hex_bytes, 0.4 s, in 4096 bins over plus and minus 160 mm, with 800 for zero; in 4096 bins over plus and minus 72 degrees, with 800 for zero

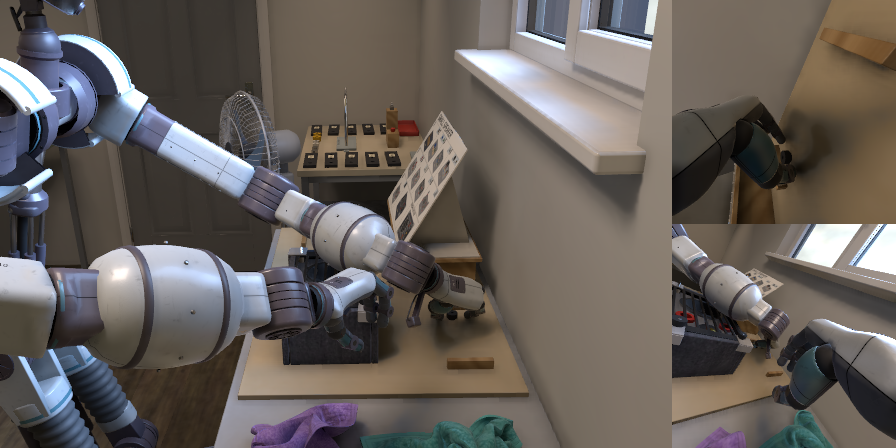R 36 553 925, 32 88 34, 60 -47 65, 36, tips 21 29 153, 34 86 155, 9 86 154. L 245 707 1240, 1 76 65, -100 4 -2, 26, tips 21 -25 153, 22 -88 154, 8 -54 91. Base. Camera 1588, -1 37 93, 100 3 0

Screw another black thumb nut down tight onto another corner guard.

800800800800800800B1B8008008008008008008008008008018017DF800800800C8780F7F48057FE80F80B80280180E800800800
